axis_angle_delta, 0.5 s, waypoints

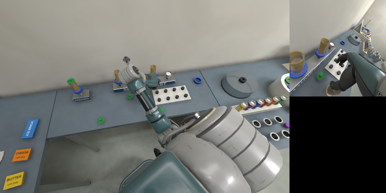R 438 -336 132, 14 -8 -99, -28 -96 4, 62, tips 15 8 124, 24 86 126, 6 85 125, -10 40 66, -21 39 59. Base. Head -38 58. Camera 107 -46 710, 42 -33 -85, -62 -78 0

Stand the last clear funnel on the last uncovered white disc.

position: -2.1 3.7 -1.2; rotation: 0.18 0.41 0.89 18.7; gripper: 6.2; thumb: -0.1 -0.1 0.1; index: 0.0 0.0 0.0; middle: 0.0 0.0 0.0; ring: 0.0 0.0 -0.1; little: 0.0 0.0 0.0
